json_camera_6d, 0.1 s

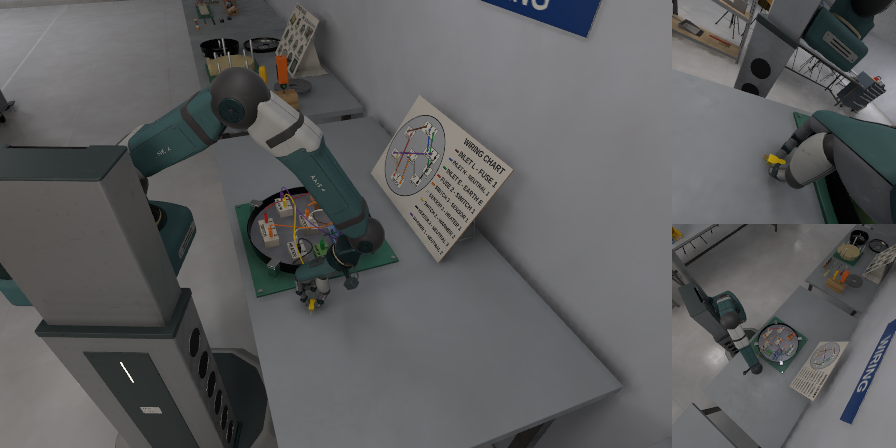R -57 184 947, -3 83 55, -96 -17 20, 2, tips 15 34 124, 16 57 125, 7 44 63. Base. Camera 766, 0 -76 -65
{"arm": {"position": [-0.057, 0.184, 0.947], "rotation": [-0.262, 0.525, -0.810, -0.965, -0.168, 0.203], "gripper": 0.002, "thumb": [0.015, 0.034, 0.124], "index": [0.016, 0.057, 0.125], "middle": [0.007, 0.044, 0.063]}, "base": [0.000, 0.000, 0.000]}

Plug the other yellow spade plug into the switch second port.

{"arm": {"position": [-0.057, 0.185, 0.948], "rotation": [-0.294, 0.489, -0.821, -0.955, -0.188, 0.230], "gripper": 0.000, "thumb": [0.016, 0.044, 0.121], "index": [0.018, 0.047, 0.121], "middle": [0.007, 0.044, 0.063]}, "base": [0.000, 0.000, 0.000]}
